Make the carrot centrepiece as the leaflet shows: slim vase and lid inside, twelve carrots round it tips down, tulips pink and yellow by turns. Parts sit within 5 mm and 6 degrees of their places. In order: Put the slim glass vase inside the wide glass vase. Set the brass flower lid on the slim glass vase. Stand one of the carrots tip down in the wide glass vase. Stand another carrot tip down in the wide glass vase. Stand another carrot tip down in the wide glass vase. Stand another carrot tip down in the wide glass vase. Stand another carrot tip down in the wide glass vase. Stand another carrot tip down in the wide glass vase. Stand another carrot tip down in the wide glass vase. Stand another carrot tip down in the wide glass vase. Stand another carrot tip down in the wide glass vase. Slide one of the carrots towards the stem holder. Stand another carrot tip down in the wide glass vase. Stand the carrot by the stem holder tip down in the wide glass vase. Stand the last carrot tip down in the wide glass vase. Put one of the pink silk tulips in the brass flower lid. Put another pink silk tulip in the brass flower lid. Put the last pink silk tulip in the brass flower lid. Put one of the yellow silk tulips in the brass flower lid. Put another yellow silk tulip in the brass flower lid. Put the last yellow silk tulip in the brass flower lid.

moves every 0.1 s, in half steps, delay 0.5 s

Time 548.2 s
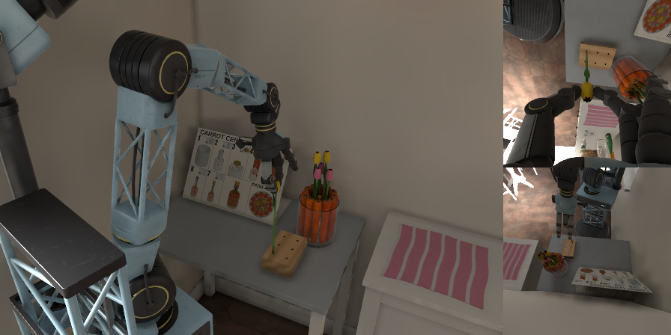C531 R521683532519598493537500593018t500479676i530608671m500519678r470605671e454566448

R544432519500456500500i500496502
R559438522500440500500i500493504r500497501
R563442525500434500500
R568446529500430498500
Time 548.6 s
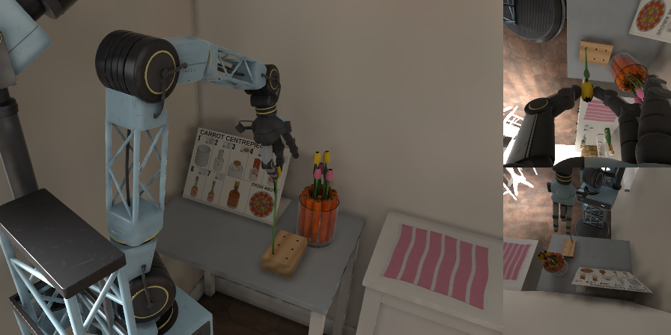C531 R521669532519598493536499593017t500479676i530605672m500519678r470600674e449565445

R570448528500430498500
R568448527500430498500
R568448527500432500500
R566450527500432500500
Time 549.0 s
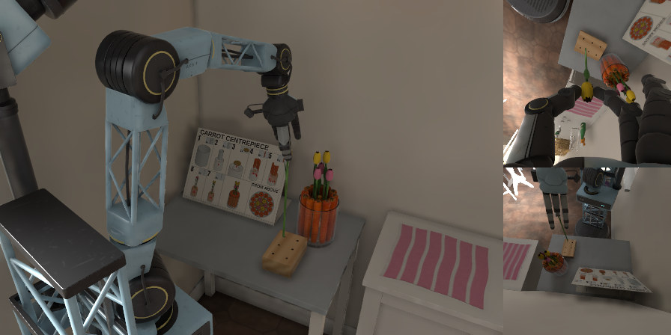C531 R530655536520598500503500600017t500479676i530601674m500519678r470596676e449565444

R566450529500430500500
R567450533502426498500
R562452544502422498500
R553460558500420500500
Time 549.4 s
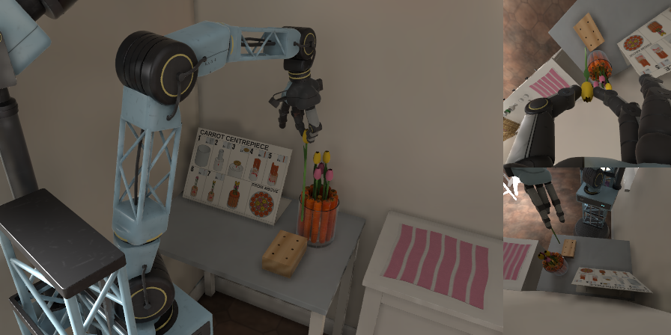C531 R544644543518598509453500589017t500479676i530599675m500519678r470595676e457566447

R536476569500424500500
R517492574500432500500
R500508561502452500500
R496526537502474500500
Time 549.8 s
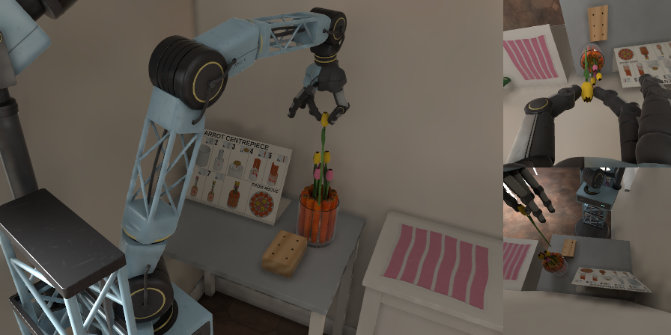C531 R558633549511598517415500553017t500479676i530598675m500519678r470595676e471569451

R496528513
R498514502
hold
hold
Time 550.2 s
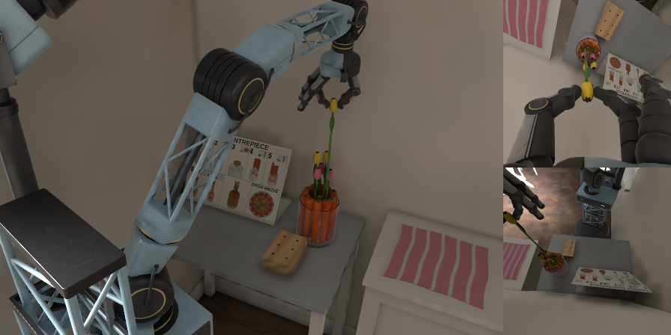C531 R564628563500598520400500503017t500479676i530598675m500519678r470595676e490578460

hold
R498500500
hold
hold
